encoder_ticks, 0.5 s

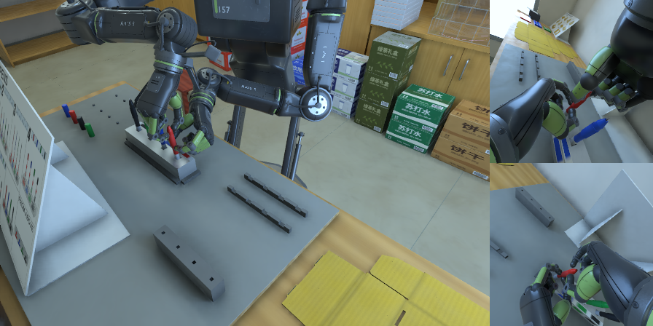R joints 79 22 -83 106 46 -97 94, 491 -36 940, -4 4 -100, 97 -25 -5, 7, tips 16 31 107, 19 60 108, 6 45 63, -10 43 56, -22 41 51. L joints 25 5 -66 104 -44 -89 147, 494 -35 898, 81 -45 -39, -48 -88 1, 0, tips 18 -35 106, 22 -55 108, 7 -45 62, -10 -43 55, -22 -42 51. Torso joints 413. Base. Camera 981 314 1361, -71 -26 -66, -32 95 -3
2947,2297,1102,3253,2574,939,3117,7,16,31,107,19,60,108,6,45,63,-10,43,56,-22,41,51,2337,2109,1300,3229,1550,1039,3715,0,18,-35,106,22,-55,108,7,-45,62,-10,-43,55,-22,-42,51,413,0,0,2048

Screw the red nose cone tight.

2957,2357,1093,3283,2596,1076,2945,7,17,32,107,18,63,108,6,44,71,-10,40,63,-22,40,56,2338,2108,1300,3229,1549,1036,3713,0,20,-42,102,20,-48,103,7,-45,62,-10,-44,55,-21,-41,52,412,0,0,2048
